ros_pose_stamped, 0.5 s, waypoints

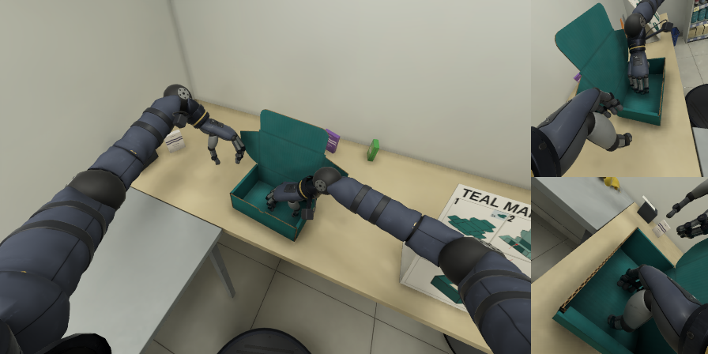R 525 -7 17, 1 1 -100, 30 95 1, 59, tips 11 9 123, 20 83 125, 4 82 125, -13 83 121, -27 85 109. L 610 181 153, -22 -7 -97, -22 98 -2, 47, tips 15 -16 125, 21 -78 125, 4 -78 125, -13 -78 122, -27 -80 109. Base. Head 6 49. Camera 123 8 645, 65 7 -75, 10 -99 0
right_pose: {position: {x: 0.5250, y: -0.0067, z: 0.0165}, orientation: {x: 0.154, y: 0.988, z: 0.004, w: 0.006}}
right_gripper: {position: 0.0587}
right_thumb: {thumb_x: 0.0111, thumb_y: 0.0088, thumb_z: 0.1233}
right_index: {index_x: 0.0200, index_y: 0.0829, index_z: 0.1249}
right_middle: {middle_x: 0.0039, middle_y: 0.0821, middle_z: 0.1247}
right_ring: {ring_x: -0.0125, ring_y: 0.0831, ring_z: 0.1214}
right_little: {little_x: -0.0274, little_y: 0.0852, little_z: 0.1094}
left_pose: {position: {x: 0.6099, y: 0.1812, z: 0.1534}, orientation: {x: 0.108, y: -0.987, z: 0.023, w: 0.114}}
left_gripper: {position: 0.0469}
left_thumb: {thumb_x: 0.0150, thumb_y: -0.0160, thumb_z: 0.1246}
left_index: {index_x: 0.0211, index_y: -0.0780, index_z: 0.1255}
left_middle: {middle_x: 0.0042, middle_y: -0.0778, middle_z: 0.1251}
left_ring: {ring_x: -0.0130, ring_y: -0.0780, ring_z: 0.1217}
left_little: {little_x: -0.0273, little_y: -0.0802, little_z: 0.1095}
base: {forward: 0.0000, left: 0.0000, turn_left: 0.000}
head: {pan: 0.105, tilt: 0.855}

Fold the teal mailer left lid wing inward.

right_pose: {position: {x: 0.5203, y: -0.0108, z: -0.0059}, orientation: {x: 0.152, y: 0.988, z: 0.001, w: 0.002}}
right_gripper: {position: 0.0558}
right_thumb: {thumb_x: 0.0154, thumb_y: 0.0113, thumb_z: 0.1243}
right_index: {index_x: 0.0210, index_y: 0.0821, index_z: 0.1255}
right_middle: {middle_x: 0.0038, middle_y: 0.0815, middle_z: 0.1248}
right_ring: {ring_x: -0.0125, ring_y: 0.0829, ring_z: 0.1213}
right_little: {little_x: -0.0273, little_y: 0.0854, little_z: 0.1093}
left_pose: {position: {x: 0.6408, y: 0.2018, z: 0.1587}, orientation: {x: 0.278, y: -0.943, z: 0.043, w: 0.179}}
left_gripper: {position: 0.0472}
left_thumb: {thumb_x: 0.0151, thumb_y: -0.0161, thumb_z: 0.1241}
left_index: {index_x: 0.0211, index_y: -0.0784, index_z: 0.1255}
left_middle: {middle_x: 0.0042, middle_y: -0.0783, middle_z: 0.1260}
left_ring: {ring_x: -0.0130, ring_y: -0.0781, ring_z: 0.1216}
left_little: {little_x: -0.0273, little_y: -0.0804, little_z: 0.1095}
head: {pan: 0.102, tilt: 0.853}
